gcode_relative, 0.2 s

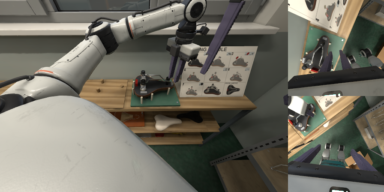R 372 10 353, 0 0 -100, 0 -100 0, 128. L 530 210 179, 1 0 -100, -33 -95 -1, 30. Base. Camera 130 53 467, 51 46 -73, 67 -75 0

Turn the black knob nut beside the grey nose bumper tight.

T2 G91 G1 X-19.3 Y-17.3 Z10.9 A0.0 B0.0 C0.0 S29.8
